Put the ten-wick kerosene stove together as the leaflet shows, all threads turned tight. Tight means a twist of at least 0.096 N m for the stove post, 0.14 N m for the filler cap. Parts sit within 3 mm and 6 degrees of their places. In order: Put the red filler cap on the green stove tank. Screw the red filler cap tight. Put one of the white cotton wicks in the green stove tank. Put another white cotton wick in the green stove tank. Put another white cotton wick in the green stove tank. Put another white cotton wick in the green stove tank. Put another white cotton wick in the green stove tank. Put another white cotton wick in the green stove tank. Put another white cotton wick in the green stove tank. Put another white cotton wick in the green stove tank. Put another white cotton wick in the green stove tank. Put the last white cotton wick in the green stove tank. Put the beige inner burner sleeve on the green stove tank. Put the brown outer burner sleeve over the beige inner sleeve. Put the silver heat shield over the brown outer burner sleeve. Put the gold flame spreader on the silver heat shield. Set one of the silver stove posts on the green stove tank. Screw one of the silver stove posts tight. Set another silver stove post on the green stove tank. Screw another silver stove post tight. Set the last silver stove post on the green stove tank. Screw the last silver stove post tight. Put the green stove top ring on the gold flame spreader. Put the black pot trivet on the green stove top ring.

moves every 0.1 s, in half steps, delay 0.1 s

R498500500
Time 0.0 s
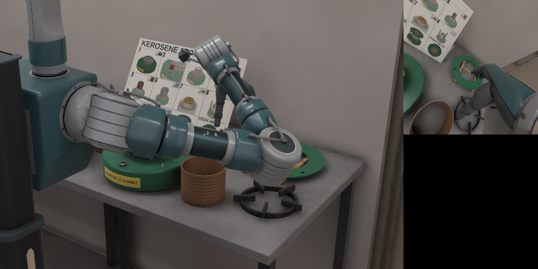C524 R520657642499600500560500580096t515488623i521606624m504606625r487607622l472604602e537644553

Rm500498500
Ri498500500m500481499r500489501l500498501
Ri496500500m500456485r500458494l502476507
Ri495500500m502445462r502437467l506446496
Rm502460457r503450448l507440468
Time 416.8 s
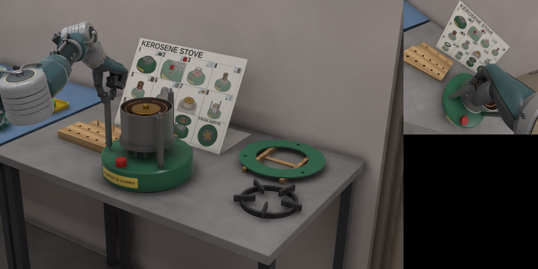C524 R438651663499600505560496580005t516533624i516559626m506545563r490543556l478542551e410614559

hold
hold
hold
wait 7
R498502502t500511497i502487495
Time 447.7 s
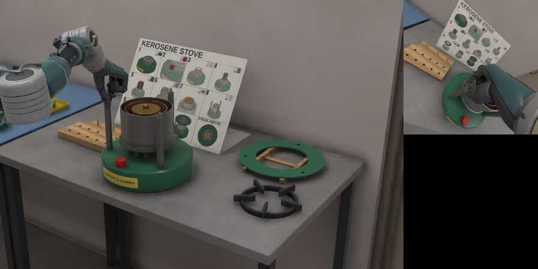C524 R438654663499600505560496580000t508537624i524558626m506545570r490542561l478541556e409613559

Rt510510497
Rt510511496i496487495
hold
Rt508512496
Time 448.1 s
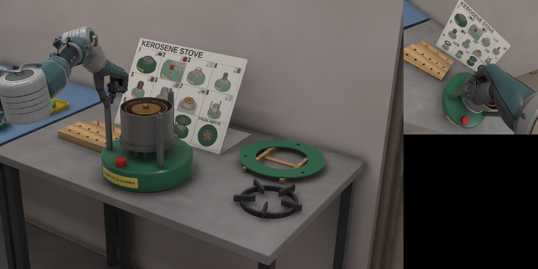C524 R438655663499600505560496580003t513535624i518559626m506545570r490542561l478541556e409613558

Rt504498500i499501500
Rt503495500i498504500
Rt503494500i499505500
Rt499496500i502504500
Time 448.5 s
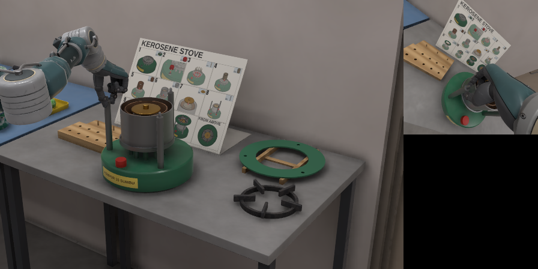C524 R438655663499600505560496580008t516531624i516561626m506545570r490542561l478541556e409613558

Rt492499500i507501500
Rt487503500i511497500
Rt488506500i511494500
Rt494508500i505493499
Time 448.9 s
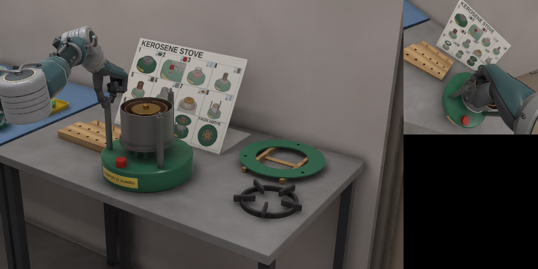C524 R438655663499600505560496580010t509529624i523563626m506545570r490542561l478541556e409613558

Rt503510499i499491498
Rt509512498i494487496
Rt510512497i493486495
Rt509506499i494489496
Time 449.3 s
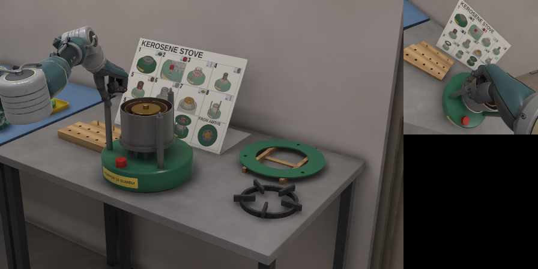C524 R438655663499600505560496580000t507539624i527556626m506545570r490542561l478541556e409613559

Rt510506499
Rt510506498i495489495
Rt510508497i495489495
Rt510509497i495488495
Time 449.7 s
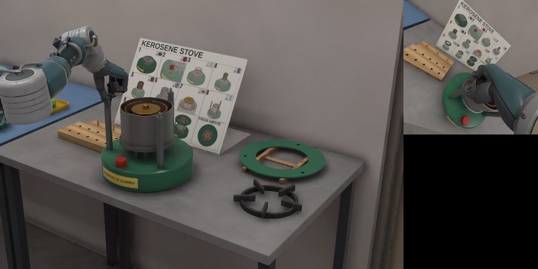C524 R438655663499600505560496580000t509537624i524558626m506545570r490542561l478541556e409613559

Rt510510496i496487495
Rt510511496i497487495
hold
hold
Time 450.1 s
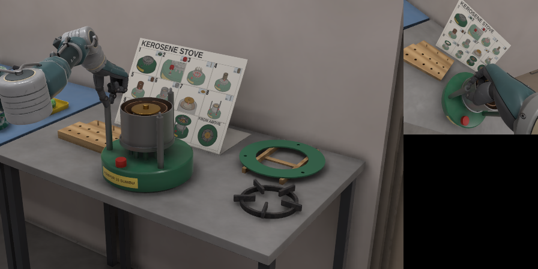C524 R439655663499600505561496580003t514534624i517559625m506545570r490542561l478541556e409613558

Rt503508497i500491497
Rt502499499i499500499
Rt503494500i499505500
Rt502495500
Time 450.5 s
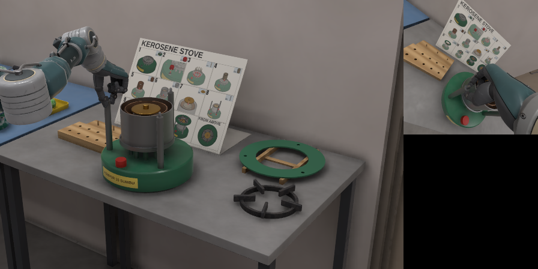C524 R438655663499600505560496580005t515532624i516560625m506545570r490542561l478541556e409613558

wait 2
Rt499499500
Rt499500500
Ri500501500m500499503r500500502l500500501
Rt498501501m500499504l500500502
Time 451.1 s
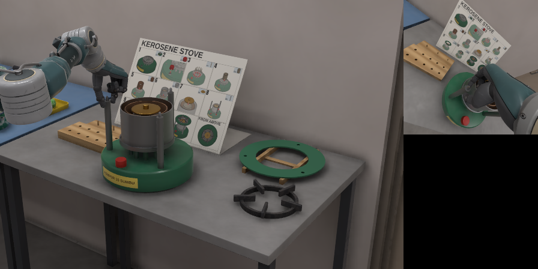C524 R438655663499600505560496580011t516528624i516563625m506545571r490542562l478540556e409613558

Ri500502500m500499504
R496502502m500500501r500500502
R494502502m500499501l501499501
R492500504r500499501
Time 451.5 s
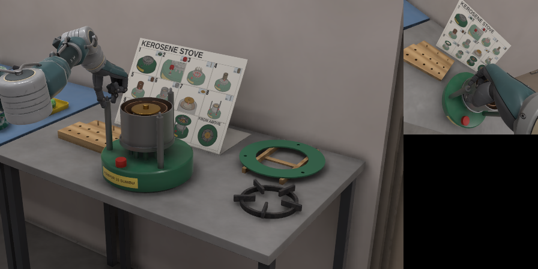C524 R438655663499600505560496580011t515529625i516565625m506544574r490542565l478540558e409613559

R492500504r500499501
Rl500499501
Rr500499501
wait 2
Rt500506499i500496500
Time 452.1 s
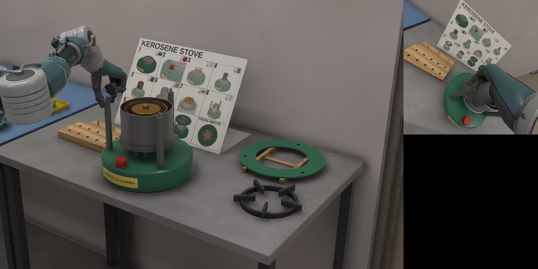C524 R437655663499600505560496580010t515529625i516565625m506543575r490540566l478539560e409613559

hold
Rt500506500i500496500
Rt501500500i500499500
Rt501505499i501495499m500500499r500500499l500500499
Rt501509497i501491497m500500497r500500497l501501498
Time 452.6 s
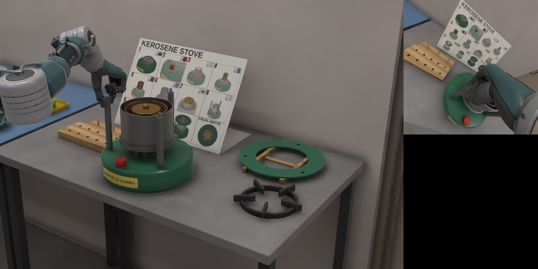C524 R437655663499600505560496580006t515532625i516562626m506543575r490540566l478539560e409613559

Rt501513496i501488496l501501497
Rm500500497r500500497
Rt501513496i502488496m500500497r500500497l501500498
Rm500500497r500500497l500500498
Rm500500497r500500497l500500498
hold
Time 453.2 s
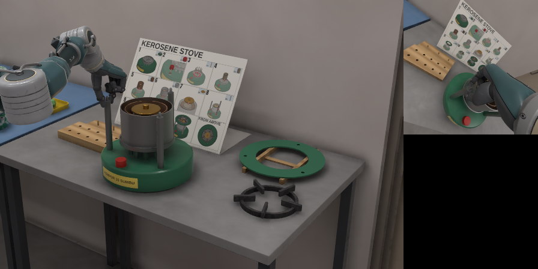C524 R437655663499600505560496580004t515533624i516561625m506543569r491540560l479540555e409613559

Rm500500497r500501497l500501498
hold
Rm500500497l500501498
Rm500500497r499501498l500501498
hold
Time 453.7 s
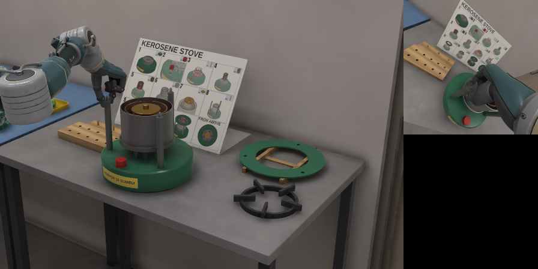C524 R437655663499600505560496580004t515533624i516561625m507544565r491541557l479541552e409613559

hold
Rm500501499r500502499
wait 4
Rt501506498i501494498m500500501r500500501l500500501
Rt500496500i500504500m500500502r500499502l500499502
Rt498496500i501505500m500500503r500499502
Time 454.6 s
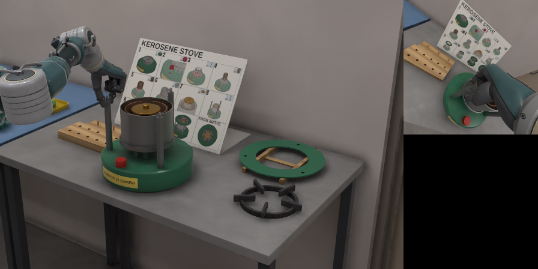C524 R437655663499600505560496580007t515532624i516562625m507544564r490543557l478541552e409613559

Rt494498500i506503500m500500503r500499502l501499502
Rt490502500i510498500r500500502
Rt488505500i511494500m500500502l501500502
Rt492507500i507493500r500500501
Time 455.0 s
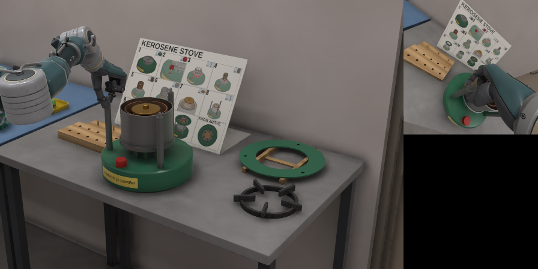C524 R437655663499600505560496580007t505531625i526562625m507544567r490542559l479540554e409613559

Rt500508500i501492499r500500501l500500501
Rt507511499i495489497m500500501
Rt511512498i494488496r500500501l500500501
Rt511508499i495492497m500500501
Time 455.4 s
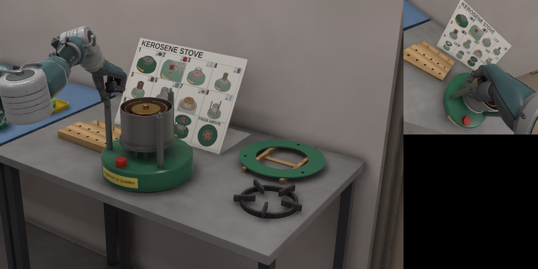C524 R437655663499600505560496580000t504538625i526555625m507544568r490542560l478540555e409613559

Rt511507499
Rt512508498i496492497
Rt512509497i496491496m500500501
Ri495491496
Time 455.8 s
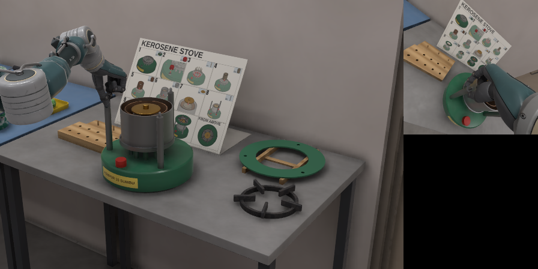C524 R437655663499600505560496580000t507536625i524557625m507544569r490542561l478540556e409613559

Rt512511496
Rt511513496i496489496r500500501
Rt510514495
hold
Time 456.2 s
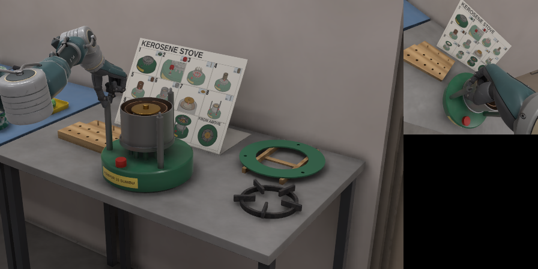C524 R437655663499600505560496580004t513533625i517560626m507544570r490542562l478540556e409613559

Rt503500500i498502500
Rt502497500i498505500
Rt502496500i499505500
Rt497497499i503503499
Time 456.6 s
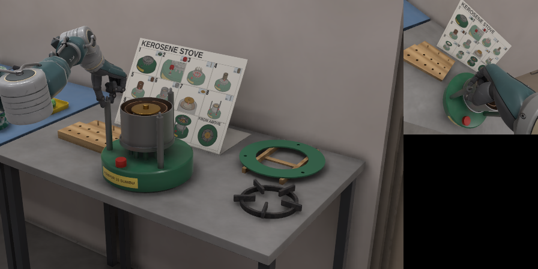C524 R437655663499600505560496580009t516530625i515564626m507544570r490542562l478540556e409613559

Rt491500500i509500500
Rt487505500i512496500
Rt488507500i510494500
Rt496508499i504492499
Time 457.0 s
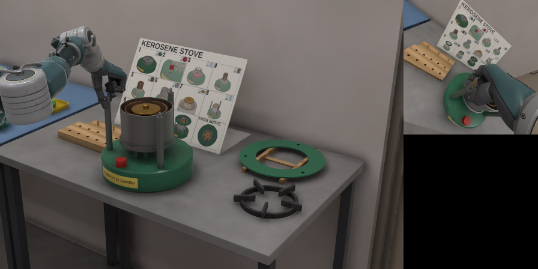C524 R437655663499600505560496580006t503532625i528561625m507544570r490542562l478540556e409613559

Rt505510499i497490498
Rt510512498i493487496
Rt512508499i495491497
Ri496492497
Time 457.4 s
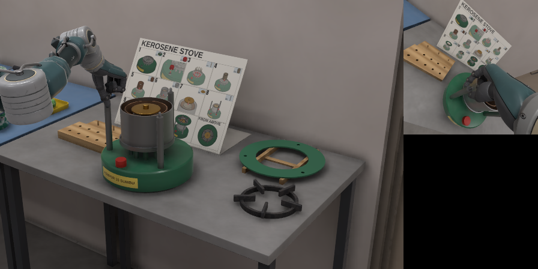C524 R437655663499600505560496580000t504538624i525556625m507544570r490542562l478540556e409613559

hold
Rt511509498i496492497
R496502502t511510497i495491496
Rt512511496
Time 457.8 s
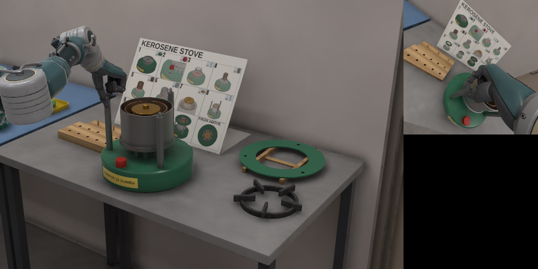C524 R437655663499600505560496580001t507535625i523558625m507544570r490542562l478540556e409613559

Ri496490496
Rt512513495i497489495
hold
Rt505500500i497501500
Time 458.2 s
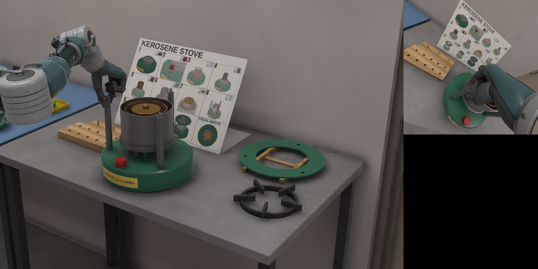C524 R437655663499600505560496580005t513533625i517560625m507544570r490542562l478540556e409613559

R496500500t503498500i498504500
Rt503496500i499505500
Rt500497500i501503500
Rt493499500i506501500
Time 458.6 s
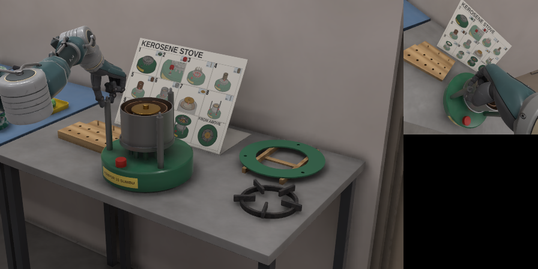C524 R437655663499600505560496580010t516529625i516565625m507545570r490542562l478540556e409613559

Rt488503500i511497500
Rt487506500i512494500
Rt493507500i507493500
Rt501509499i500491499
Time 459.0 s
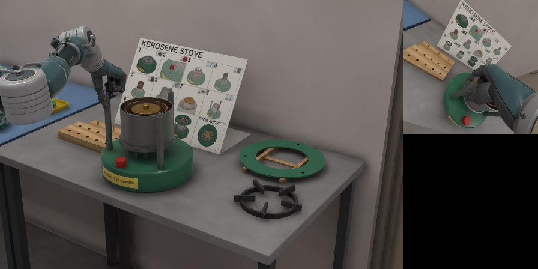C524 R437655663499600505560496580004t502534625i529560625m507544570r490542562l478540556e409613559

Rt509512498i495488497
Rt511513498i494488496
Rt511508499i495492497
hold
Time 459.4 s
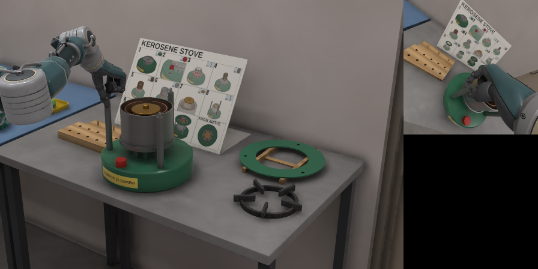C524 R437655663499600505560496580000t505538625i526555625m507544570r490542562l478540556e409613559

Rt511508498i495492496
Rt511509497
Rt512510496i495491495
Rt512512496
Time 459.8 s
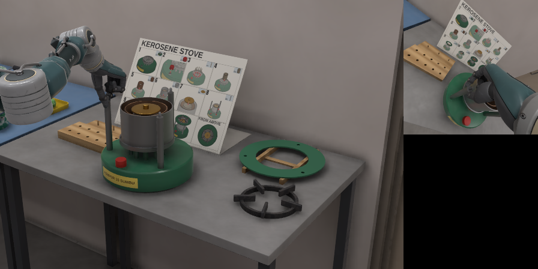C524 R437655663499600505560496580002t508534625i521558625m507544570r490542562l478540556e409613559

Ri497489496
Rt509514495i498488496
hold
Rt503499500i498502500
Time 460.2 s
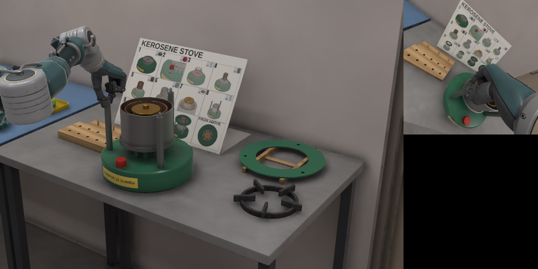C524 R437655663499600505560496580005t515533625i516561625m507544570r490542562l478540556e409613559

Rt501496500i499505500
Rt500496500
Rt495498500i504502500
Rt490501500i510499500
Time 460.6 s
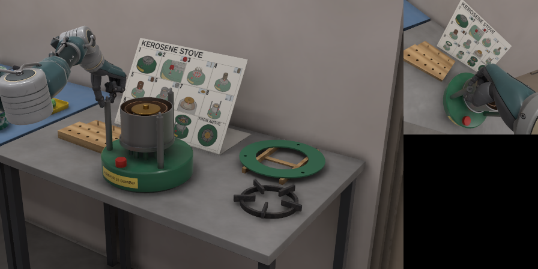C524 R437655663499600505560496580011t514529625i516565625m507545570r490542562l478540556e409613559

Rt487505500i512495500
Rt490507499i509493499
Rt498508499i503492499
Rt506511499i497490498
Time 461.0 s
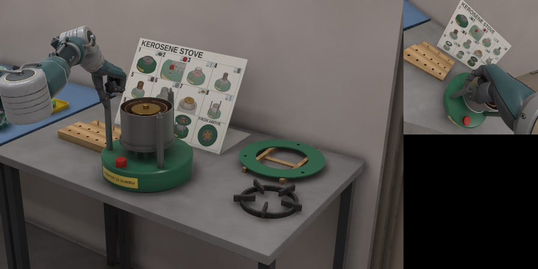C524 R437655663499600505560496580001t502536624i529558625m507544570r490542562l478540556e409613559

Rt510512498i493488496
Rt511508499i494492497
hold
Rt512508498i497492497
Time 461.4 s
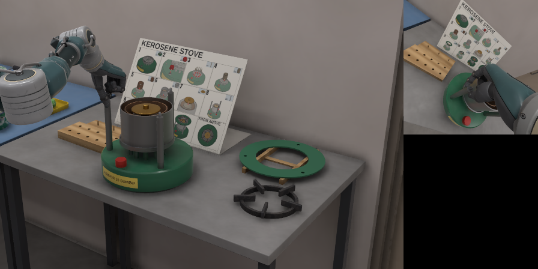C524 R437655663499600505560496580000t505536625i524556625m507544570r490542562l478540556e409613559

Ri497492496
Rt511510497i496491496
Rt511511496i495490496
Rt511512496
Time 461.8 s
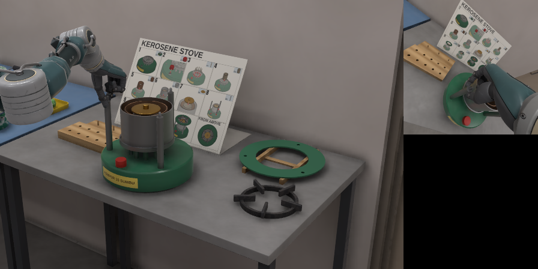C524 R437655663499600505560496580003t509534625i520559625m507544570r490542562l478540556e409613559

Ri497488496
Rt508515495
Rt503500500i498501500
Rt502497500i500504500
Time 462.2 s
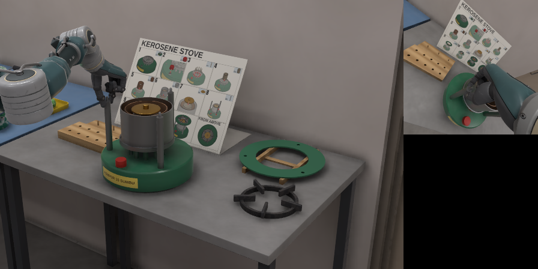C524 R437655663499600505560496580005t515532625i515561626m507544570r490542562l478540556e409613559

Rt501496499i499505499
Rt498497499i502503499
Rt491500500i507501500
Rt487504500i511497500
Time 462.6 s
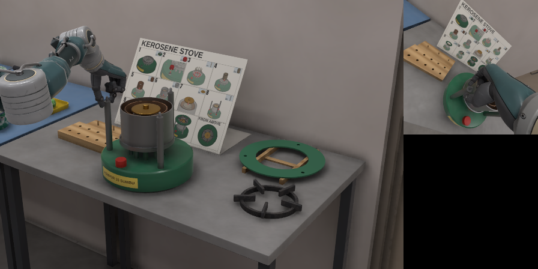C524 R437655663499600505560496580011t514529624i517565625m507545570r490542562l478540556e409613559

Rt488507500i512494500
Rt495508500i506493500
Rt503510499i499490498
Rt509512499i494487497
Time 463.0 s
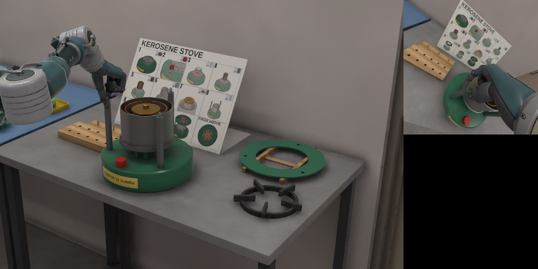C524 R437655663499600505560496580000t503537625i528557625m507545570r490542562l478540556e409613559

Rt510512498i494488496
Rt511507499i495492497
hold
Rt512508498i496492497
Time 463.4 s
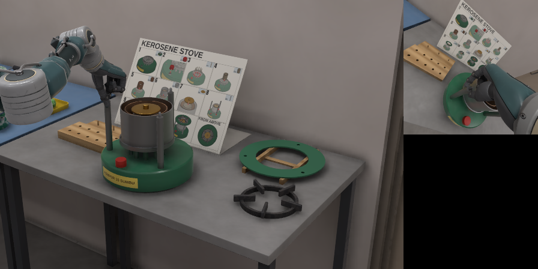C524 R437655663499600505560496580000t505537625i525556625m507545570r490542562l478540556e409613559

Rt512509497i496492496
Rt512510496i495491495
Rt512512496
Ri496489496
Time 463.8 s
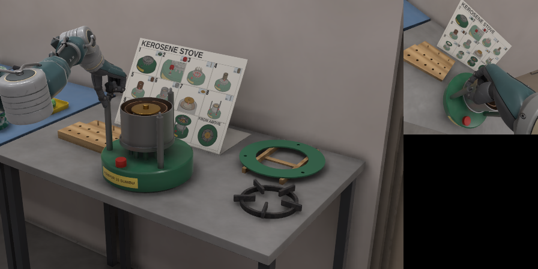C524 R437655663499600505560496580004t510533625i520559625m507545570r490542562l478540556e409613559

Rt509514495
hold
Rt502498499i499502500
Rt501495500i499505500
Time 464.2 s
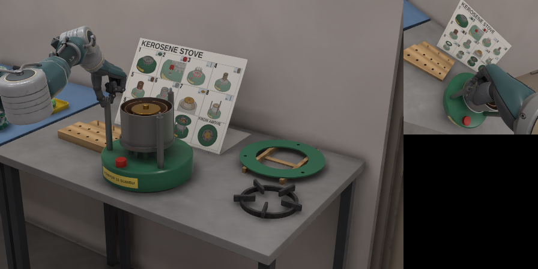C524 R437655663499600505560496580006t515532625i515561625m507544570r490542562l478540556e409613559

Rt499496500i500505500
Rt494498500i505502500
Rt489502500i511498500
Rt487506500i512494500
